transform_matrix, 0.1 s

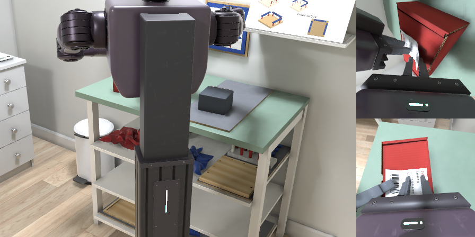R 671 -91 83, 29 50 -81, 87 -50 0, 26. L 608 -62 89, 82 5 -57, -55 32 -77, 13. Base. Camera -1191 244 730, 88 -23 -42, -24 -97 4
right matrix: 0.406 0.866 0.293 0.671 0.705 -0.500 0.503 -0.091 0.582 0.002 -0.813 0.083; gripper: 0.026
left matrix: -0.142 -0.550 0.823 0.608 -0.948 0.316 0.047 -0.062 -0.286 -0.774 -0.566 0.089; gripper: 0.013
base: 0.000 0.000 0.000

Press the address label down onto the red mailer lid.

right matrix: 0.412 0.866 0.283 0.670 0.707 -0.500 0.499 -0.092 0.574 -0.006 -0.819 0.076
left matrix: -0.144 -0.551 0.822 0.607 -0.948 0.314 0.044 -0.062 -0.283 -0.773 -0.568 0.089
